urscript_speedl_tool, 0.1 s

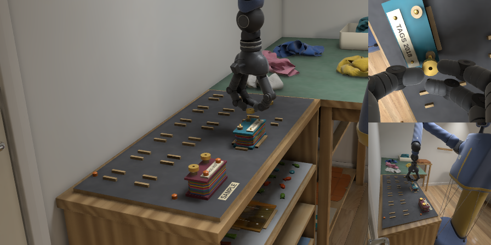R 167 524 1457, 0 100 0, -68 0 73, 8, tips 0 -19 159, 15 19 161, -15 4 158. Base. Camera 617, -2 36 93, 100 6 0

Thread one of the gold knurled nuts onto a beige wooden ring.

speedl(in_tool([0.028, -0.004, 0.009, 0.00, 0.00, 0.00]), a=5)
rq_move(255)
set_thumb([0.000, 0.000, 0.000])
set_index([0.000, 0.000, 0.000])
set_middle([0.000, 0.000, 0.000])
set_base([0.000, 0.000, 0.00])
